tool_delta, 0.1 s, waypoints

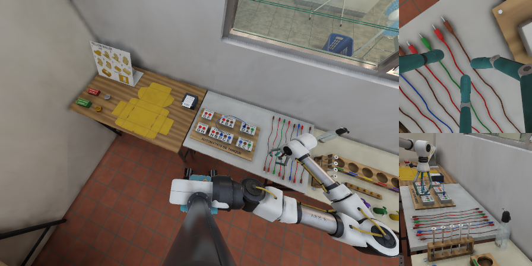R 506 937 191, 0 100 -3, -13 3 99, 35, tips 0 -40 200, 13 7 200, -14 8 199. Base. Camera 1107, -1 93 36, 100 1 0

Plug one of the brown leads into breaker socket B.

R501458585501501543499t500500500i500500500m500501500 B500500500
